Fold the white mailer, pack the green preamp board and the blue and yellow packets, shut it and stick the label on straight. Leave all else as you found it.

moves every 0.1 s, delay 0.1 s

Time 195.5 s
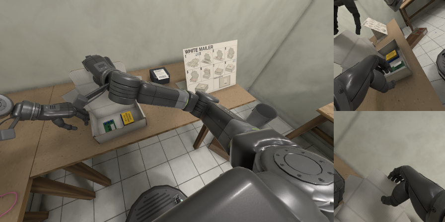C550 R437565349453571552452430553058t515510624i521583626m504583625r488584622l473586609e541583330 L416608321512599507417514447028t515475624i521432625m504431625r487430622l472428609e379572232 E473546

R488516524511501510500 L503518504t500502501
R493523514513500512500 L501515500
R496525506513500512500 L501511499m501500500
R499518500509500508500 L500510499
hold
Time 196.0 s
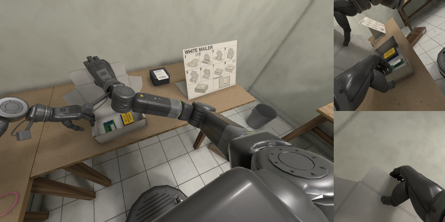C550 R430573360443551565467414538058t515510624i521583626m504583625r488584622l473586609e542594325 L416616325512599508416515448030t515476624i521431625m504431623r487430622l472428609e381575235 E473546

Lm500500502
hold
Li500500501m500499503
R501502500502500502500i500499499
R501503497508500507500e503512492 Lm500498504
R502504495512500511500
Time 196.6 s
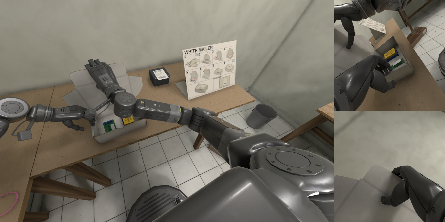C550 R430574360441545567470411534058t515510624i521584625m504583625r488584622l473587609e542597323 L416616325513599509416515448029t515476624i521431626m504433623r487430622l472428609e381576235 E473546

R502506494514500513500i500499500l500498500 Lm499497505
R502507494514500513500 Lm499496505
R501509495514500513500t502502501l500496501 Lm499495505
R502512494513500512500i500498501 Li500500499m500494504
R503516492510500511500
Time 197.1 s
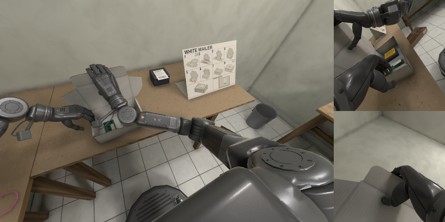C550 R431574357435517574488401512060t513509624i521584625m504583625r488584622l473589608e542606316 L416615326513599510416516448029t515476624i521431626m504433625r487430622l472428609e380576236 E473546

R505520490506500508500t502502500 Lm500493504
R507524489t500502500i500497500m500499500r500495500l500494502
R510523490498500500500t500507499i500495500m500497500r500494500
R512522492494500496500t499499500i500501500m501500500r500501500
R511520495491500494500m500501500e515506494 Lm499493504
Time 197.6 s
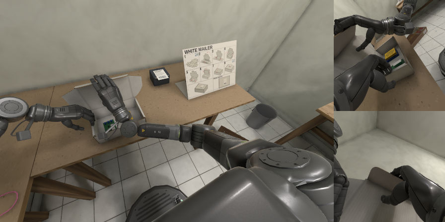C550 R434582351434504575497400502053t516513625i521581626m504582625r488580622l473589609e545610311 L416615325513599510416516448030t515476624i521431625m504432625r487430622l472428609e381576235 E473546

R508520498488501492500l499496501e513505495
R505521502487501490500
R502522506486500488500l499499500 Lm500493503
R501518508488500490500m499495500l500501500
R501512506i500496499r500496499
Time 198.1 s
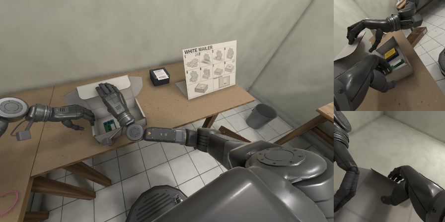C550 R437591349436526572482403519061t515511625i521586626m504588626r488587622l472584610e551613309 L416615325513599510416516448030t515476624i521431625m504431625r487430622l472428609e381576236 E473546

Rm500491499 L501510499
R500504503i500499500m500490499r500495499
Rm500490499
Ri500501501m500490499
R506502497497499499500t500494499i500506500m500496499r499504501l500503500 L498505497498499501500t500504500i500496500m499488503r500496500l500495500
